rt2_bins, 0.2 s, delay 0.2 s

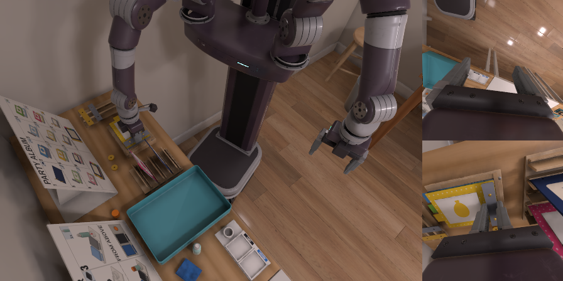R 472 -178 866, 0 0 -100, 30 95 0, 21. L 302 453 1110, 0 0 -100, 0 100 0, 94. Base. Camera 828 361 1765, -48 -27 -83, -56 82 6

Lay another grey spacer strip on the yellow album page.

0 127 127 127 128 128 128 255 128 128 128 128 128 128 0 128 128 128
